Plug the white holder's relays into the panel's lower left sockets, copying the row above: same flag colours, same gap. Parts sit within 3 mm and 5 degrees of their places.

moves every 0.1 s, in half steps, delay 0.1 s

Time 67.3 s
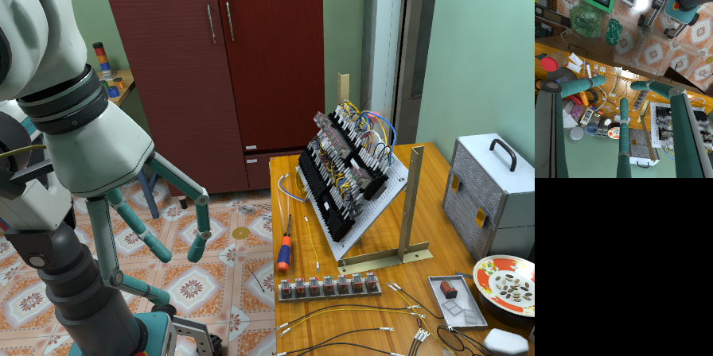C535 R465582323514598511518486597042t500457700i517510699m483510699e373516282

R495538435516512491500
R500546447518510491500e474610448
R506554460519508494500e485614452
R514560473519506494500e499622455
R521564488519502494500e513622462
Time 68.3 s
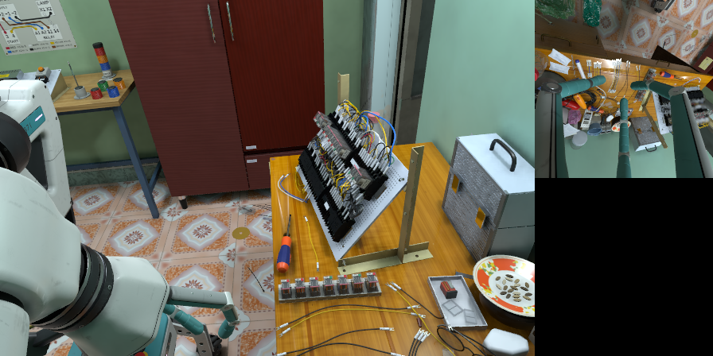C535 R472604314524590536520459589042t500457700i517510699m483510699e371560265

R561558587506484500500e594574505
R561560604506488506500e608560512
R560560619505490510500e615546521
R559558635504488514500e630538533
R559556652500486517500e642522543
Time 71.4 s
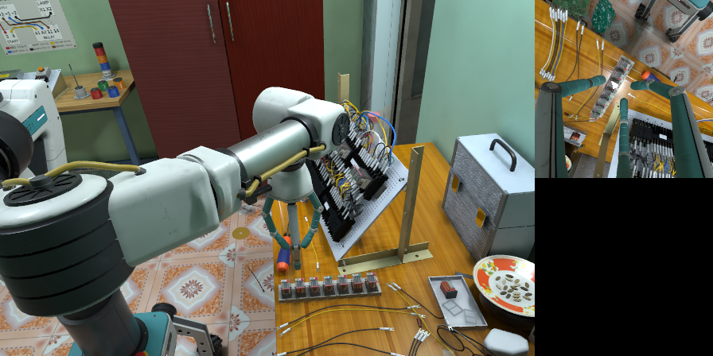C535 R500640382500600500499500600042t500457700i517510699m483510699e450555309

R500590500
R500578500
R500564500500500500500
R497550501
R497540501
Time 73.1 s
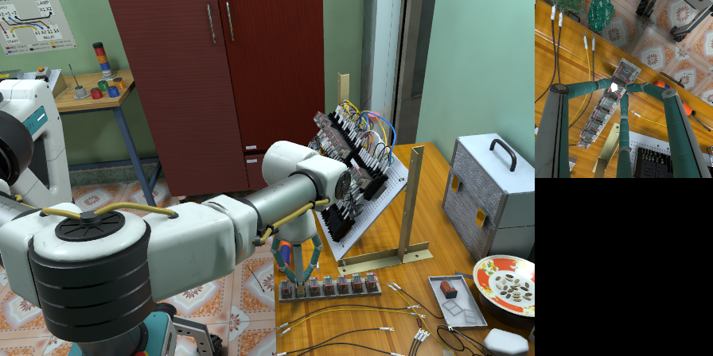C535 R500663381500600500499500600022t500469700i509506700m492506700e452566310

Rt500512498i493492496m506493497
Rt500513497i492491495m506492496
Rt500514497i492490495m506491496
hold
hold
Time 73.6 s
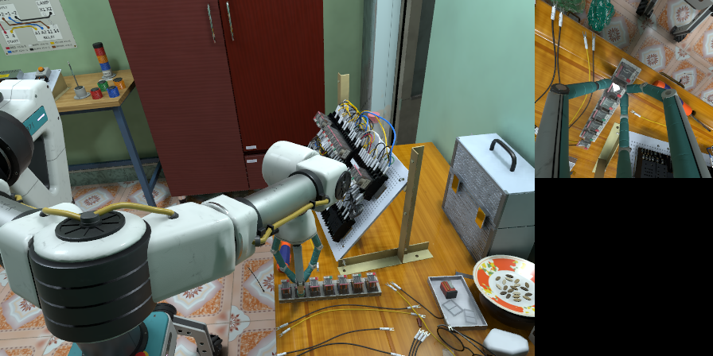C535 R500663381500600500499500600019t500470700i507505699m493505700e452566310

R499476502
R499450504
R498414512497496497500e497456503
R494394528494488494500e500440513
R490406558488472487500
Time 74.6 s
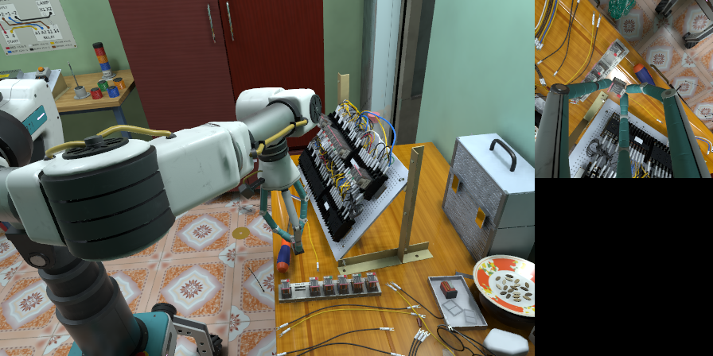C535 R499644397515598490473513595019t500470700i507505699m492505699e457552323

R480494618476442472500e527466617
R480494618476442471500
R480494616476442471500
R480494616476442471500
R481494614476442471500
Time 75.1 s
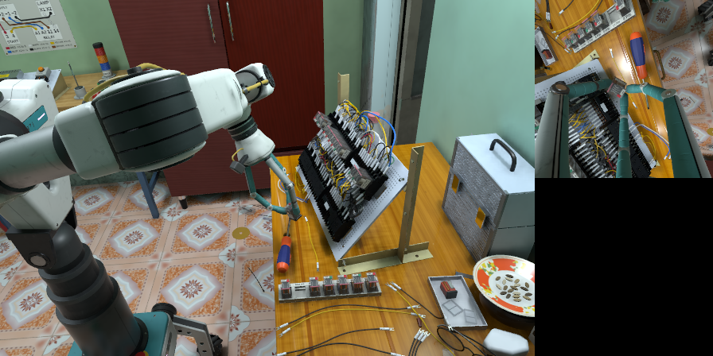C535 R497643420539591485443537573019t500470700i507505699m492505699e463545348

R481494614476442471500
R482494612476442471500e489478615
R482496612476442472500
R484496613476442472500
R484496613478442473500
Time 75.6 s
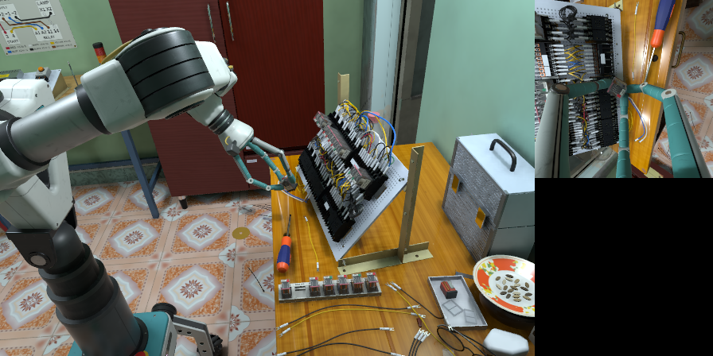C535 R496641443561579491429559538019t500470700i507505699m492505699e462541372

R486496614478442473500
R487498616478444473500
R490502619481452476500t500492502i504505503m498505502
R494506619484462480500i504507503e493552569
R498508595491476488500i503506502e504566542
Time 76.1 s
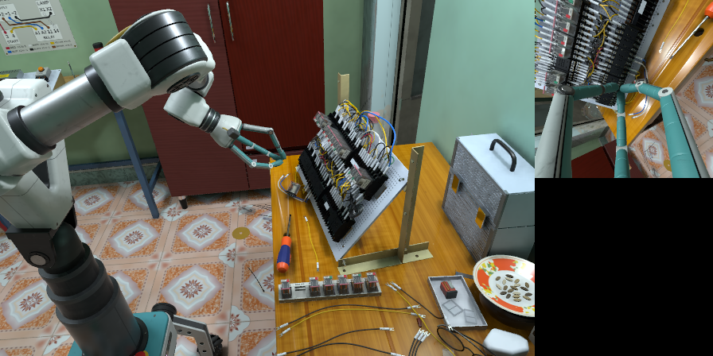C535 R494640467575566507434575500007t500481698i505498697m494498698e457541392

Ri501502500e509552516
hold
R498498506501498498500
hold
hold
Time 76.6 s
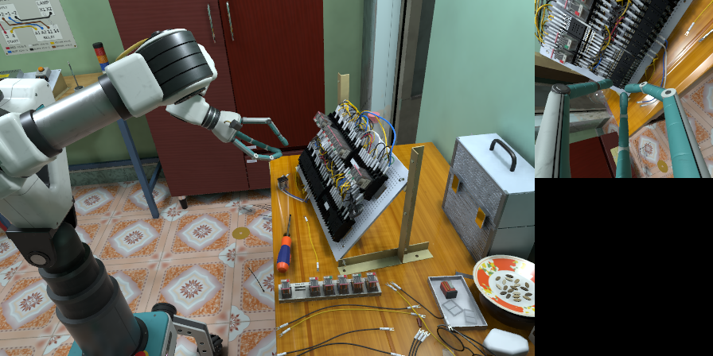C535 R494641479577562512439578490018t500471700i508504699m493504700e457548397

Rt500493500i502501500m498501500
Rt500491500
hold
hold
hold
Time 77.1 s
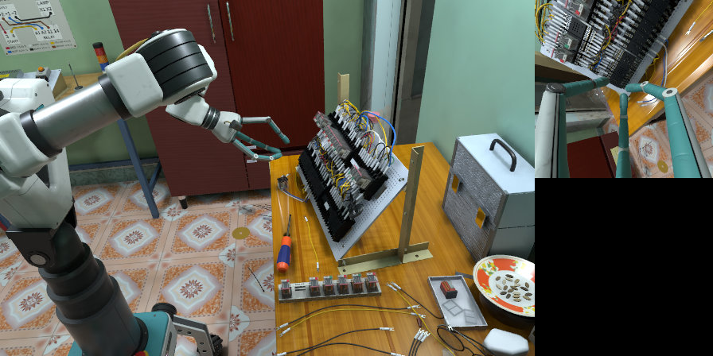C535 R494641480578562512439579490026t500463700i509505699m491505700e457548398

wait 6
R498498499
hold
hold
R495500496506504502500
R491504495514508503500
R486508491525514507500
R482512490533520507500
R479514486543526511500
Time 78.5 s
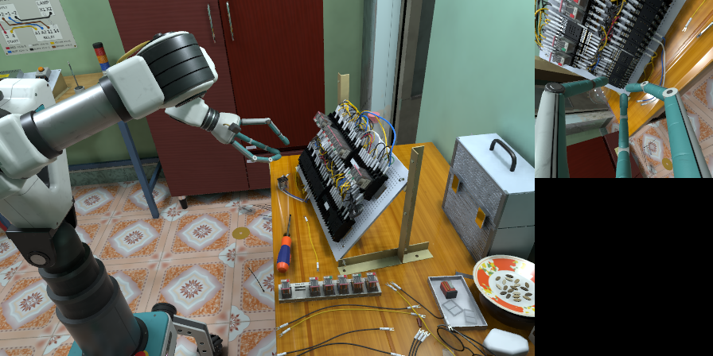C535 R493642479577562513437578497026t500462700i510505699m491505700e458549396

R477516486549530513500
R474518484554530515500
R474518483554532515500e520544454
R474520483555532513500
R474518483555532513500
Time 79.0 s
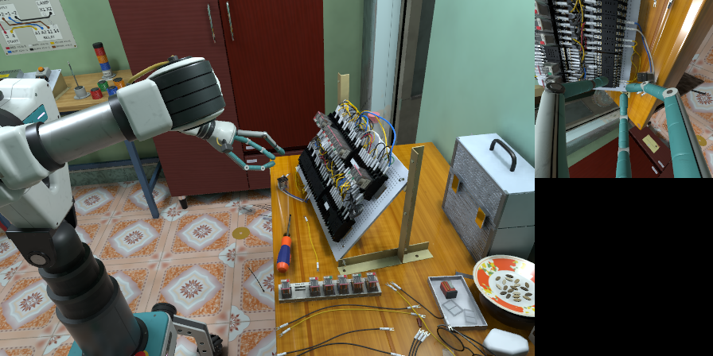C535 R489646476574564520434567534026t500462700i510505699m491505700e462557388

R476522483555532513500
R477522486552530514500
R481524489550530513500
R484526490549528513500e508600446
R489530494549528513500e500630439
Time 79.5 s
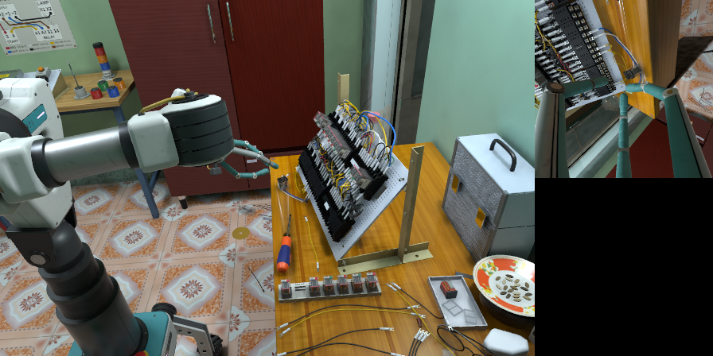C535 R484650473573562527440541569026t500462700i510505699m491505700e465569379

R496532494547526512500e493638436
R501534498544524509500e483638441
R504532501538522507500e474634448
R507528505531518509500e472612458
R509520503521514507500e477580469
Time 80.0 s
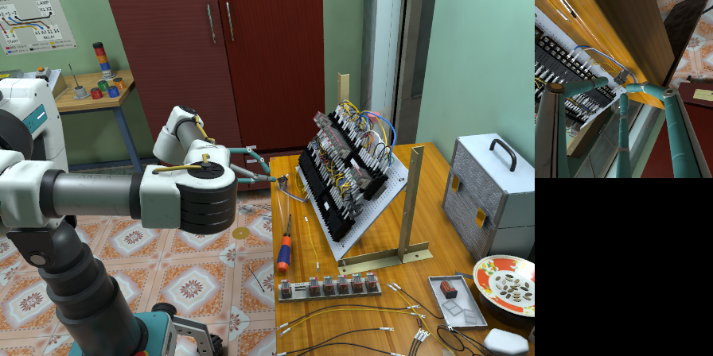C535 R484656473574559533452511587026t500462700i510505699m491505700e464595368

R508510503513508507500
hold
hold
hold
hold
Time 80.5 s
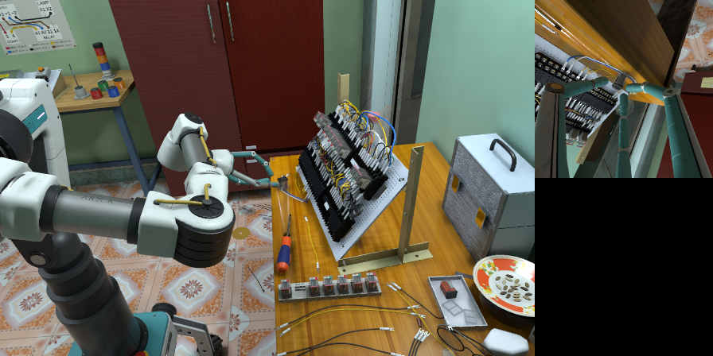C535 R485659473573559534457500590026t500462700i510505699m491505700e461605364

hold
R509506510
R520514516
R529522521e500498511
R531524521e500496511
R529522519e503494510
R526520516e500498506
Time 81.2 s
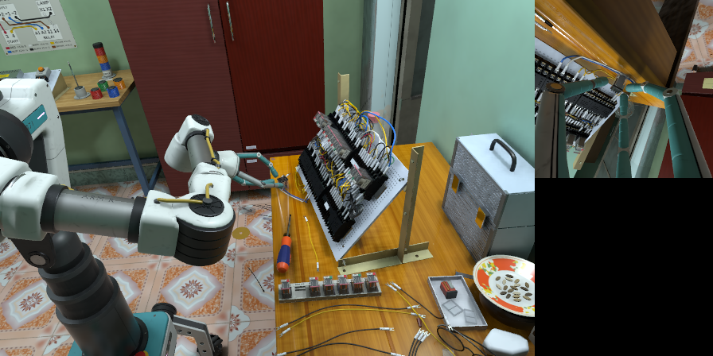C535 R489662475573559534458500591026t500462700i510505699m491505700e461605366

hold
R509506505
hold
hold
hold
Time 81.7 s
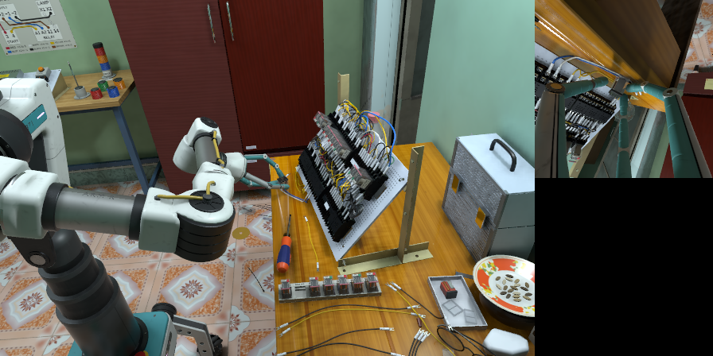C535 R493665477573559534457500591026t500462700i510505699m491505700e461605367

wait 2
Rt500513500i498499500m502499500
Rt500516500
hold
Rt500507499
Rt500509498i498498500m501498499
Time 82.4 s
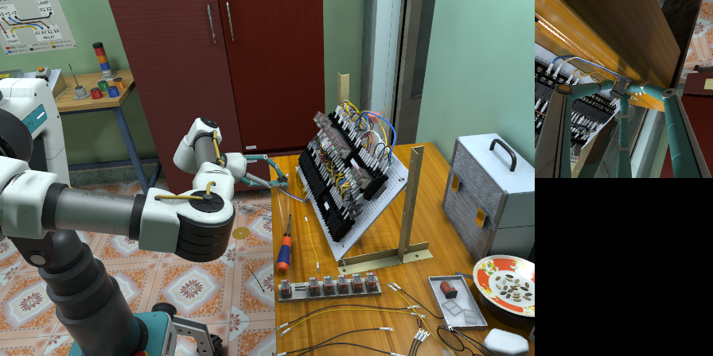C535 R493665477573559534457500590017t500475700i508506700m492506700e461605367

Rt500511497i498496499m502496498
Rt500513497i497494499m502495498
Rt500513497i497492498m503492498
Rt500513497i497490498m503490498
Rt500514496i497488496m503488497
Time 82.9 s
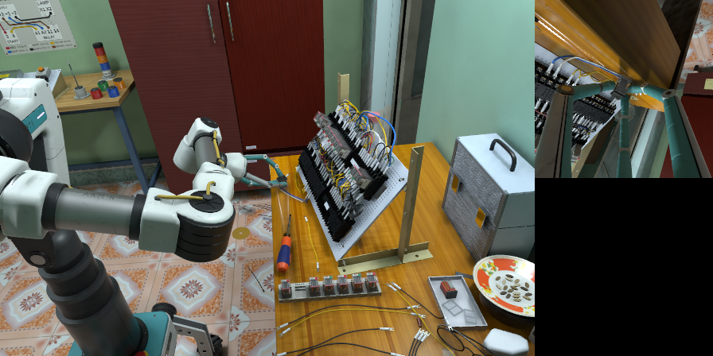C535 R493665477573559534457500590016t500477700i508507700m492507700e461605367

hold
hold
hold
R492478499501500498500
R488460498
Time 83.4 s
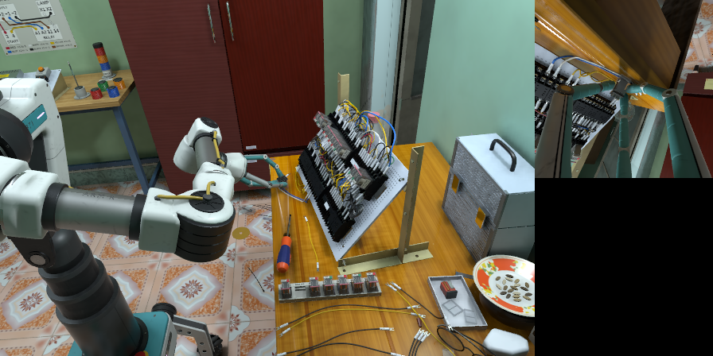C535 R493665477573559534457500590015t500477700i508505699m492505699e461605367

R486446493491494501500
R488446485480486508500
R493454483469478515500
R497466480464476519500
R498478480461474520500
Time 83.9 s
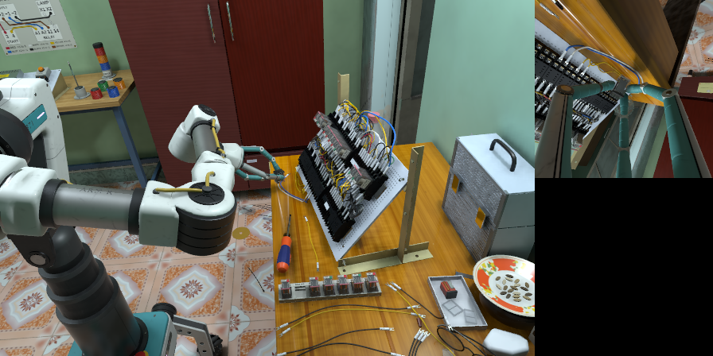C535 R491657475569564534452506588015t500477700i508505699m492505699e463598365

R501486479461474520500
R503492480461472520500e511448498
R505494480461472520500
R505494480460472522500
R502494482460474522500
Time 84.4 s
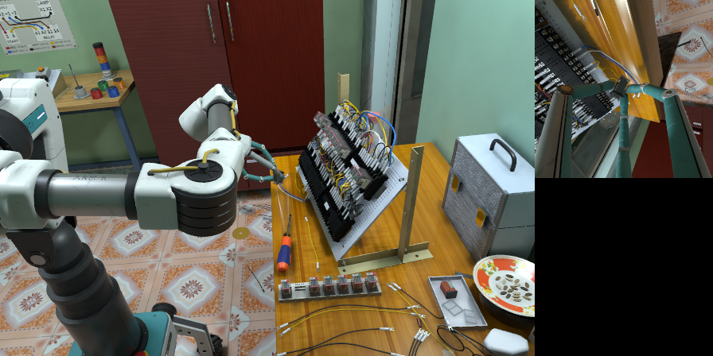C535 R490655470554580525435520573015t500477700i508505699m492505699e466587364

R502494482460474522500
R502496482461474520500
R504496482461472520500
R504496482461472520500
R504496482461472520500
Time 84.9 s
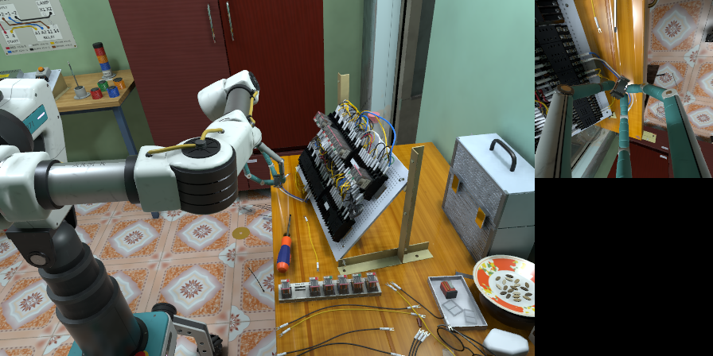C535 R490656465537592510420527553015t500477700i508505699m492505699e466581369

R502496482461474520500
R502498484461474520500
R502498484461474520500
R502498484461474520500
R502500484461474520500
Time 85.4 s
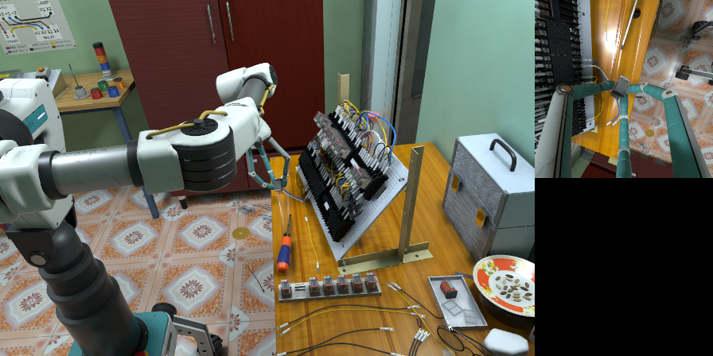C535 R490656460524597490408526529015t500477700i507505699m492505699e465577379

R502500484461472520500
R502502484461472520500
R500502483461474520500
R500504483462474518500
R499506485462476516500
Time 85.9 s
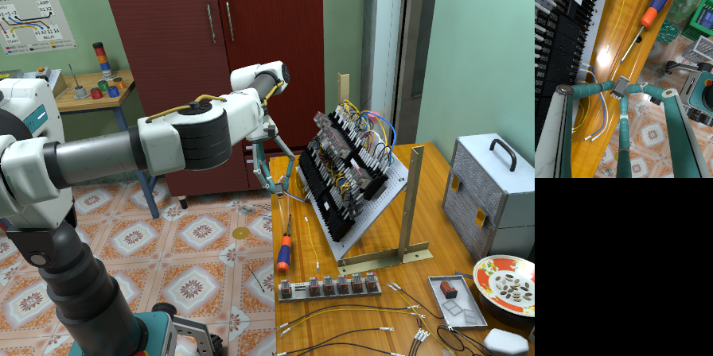C535 R490656454514593467401516505015t500477700i507505699m492505699e462576392

R499510485464476517500
R498522487467478516500
R500532489471480515500
R499544491480486510500e474542544
R499546496e481550525
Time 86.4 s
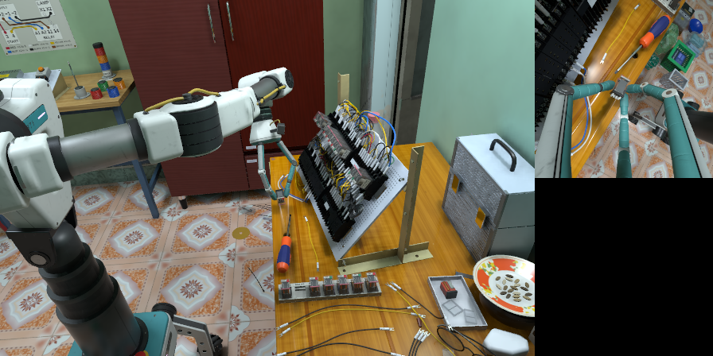C535 R490659450510584447401503486015t500477700i507505699m492505699e456578405

R497534497e490542509
R498518499
hold
hold
hold
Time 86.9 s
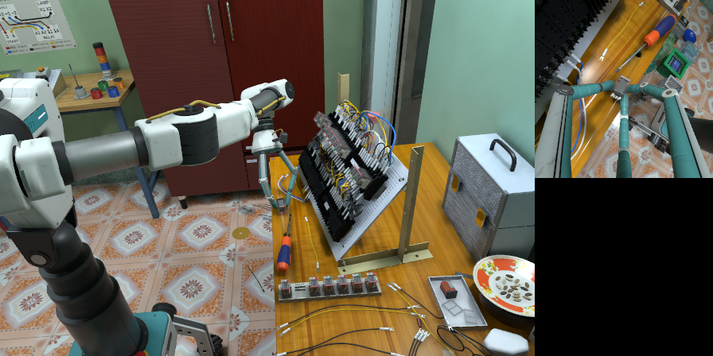C535 R490665449510582443401500483015t500477700i507505699m492505699e454585408

hold
R498500499
R498504499
R498508499
R498508499e495518502
R498508499e496520501
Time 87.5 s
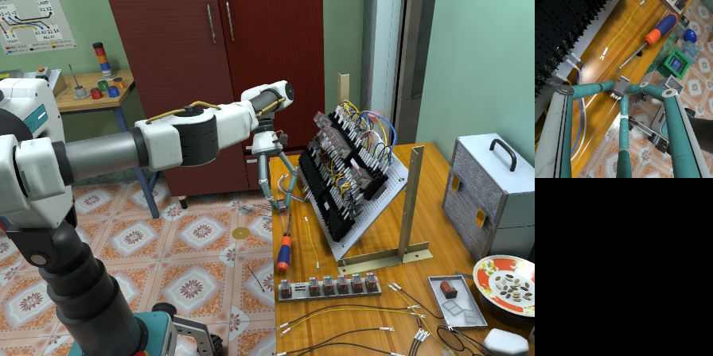C535 R490666449510582443401500483015t500477700i507505699m492505699e454585408

R498506499
R498504499
R498498499
hold
hold
R498498499
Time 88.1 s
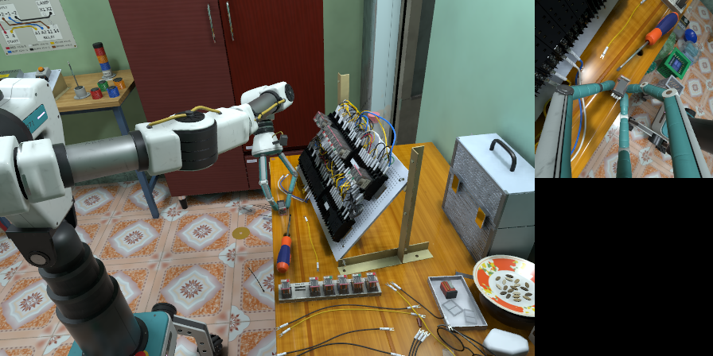C535 R490667449510582443401500483015t500476700i508505699m492505699e453587408

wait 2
Rt500484500i503502500m497502500
Ri505503500m495503500
Rt500484499i506504500m494504500
Rt500489499i503502500m497502500
Rt500498500i499499501m500500501
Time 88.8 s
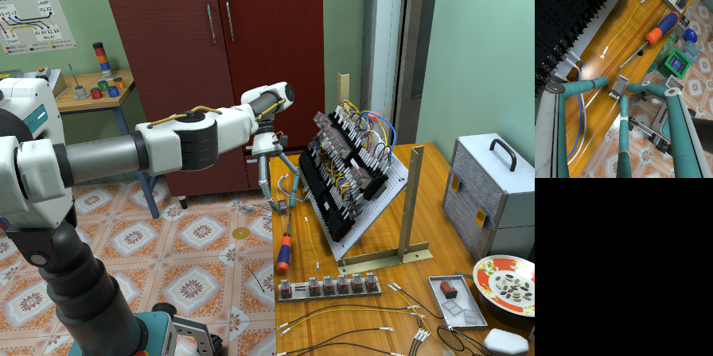C535 R490667449510582443401500483032t500461700i512507699m488507699e453587408

Rt500503501m502498501
hold
Rt500503500i499499500m503498500
Rm501500500
Rm499501500
Rt500501500
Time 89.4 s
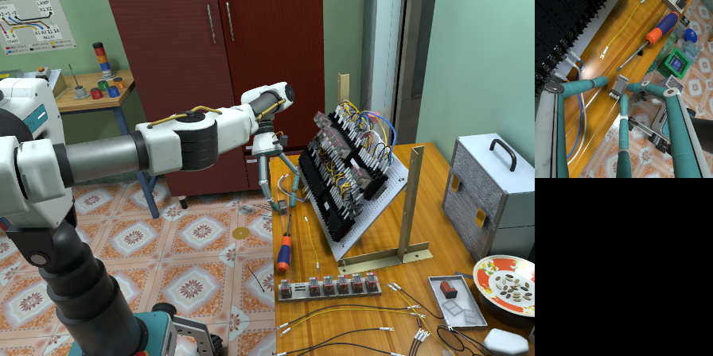C535 R490667449510582443401500483029t500461700i511506700m490506700e453587408

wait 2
R497494497508500503500
R496490494516500503500
R497488490526500505500
R498488487536500506500
R498488487542500506500
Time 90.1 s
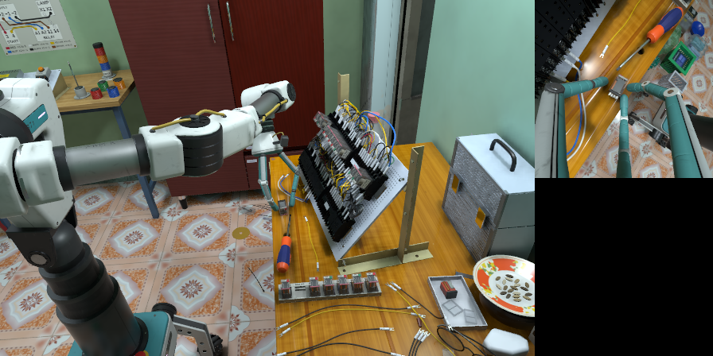C535 R490666449509587451402500483029t500462700i511506700m489507700e457587402

R501488485548500508500
R500490483550500509500
R502492484550500509500
R502494484550500509500
R502494484550500509500
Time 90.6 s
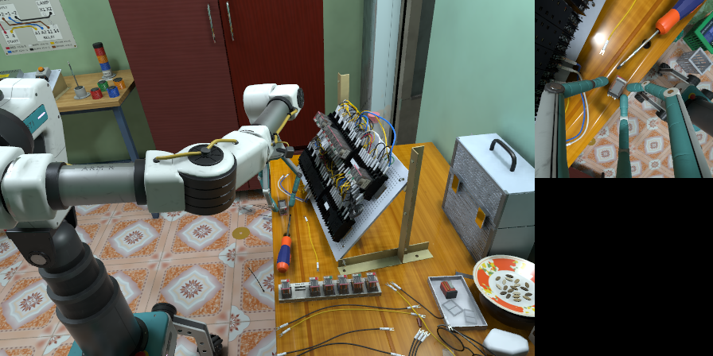C535 R490666448503598482402500482029t500462700i511506700m489507700e464589377

R501496485552500510500
R502496484552502510500i501500500
R501500485552502510500
R503500486550502507500
R503502486550500507500
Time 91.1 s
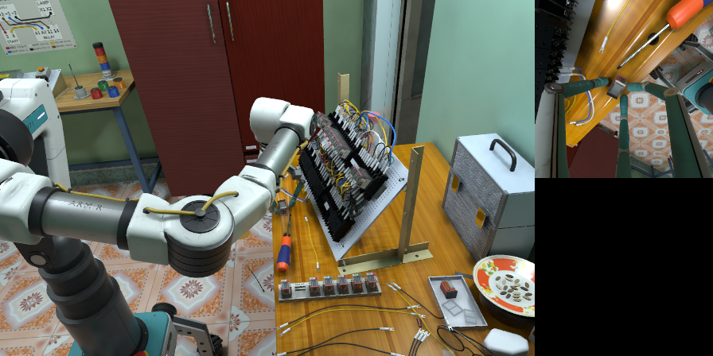C535 R490665447497598518401500483029t500462700i512506700m489507700e463598353

R503502486550500507500
R501504485550500509500
R500506487548500508500
R501508490544500507500
R501508492540500506500
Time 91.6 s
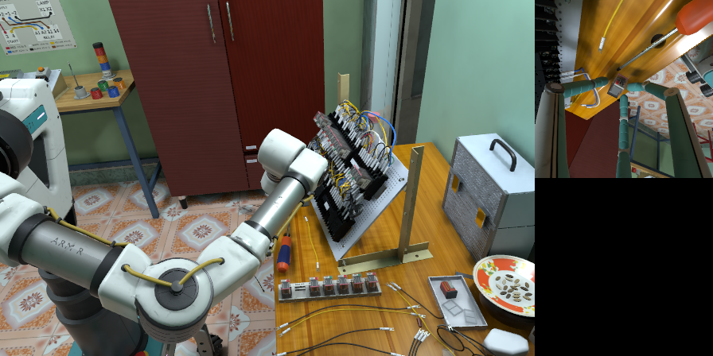C535 R491665446491586550401500483030t500462700i512506700m489507700e454611335

R502508494532500505500
R499506496526500505500
R501504498
R498502499508500501500
hold
